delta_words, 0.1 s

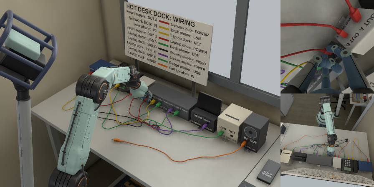R -48 1136 1539, 29 89 36, 58 -46 67, 18, tips 0 28 102, 12 -1 146, -11 -1 146. Base. Camera 1179, -4 58 81, 100 7 0

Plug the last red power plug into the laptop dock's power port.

R right 3 down 1 ccw 3 close 3t500500500i480501491m520502491 B500500500
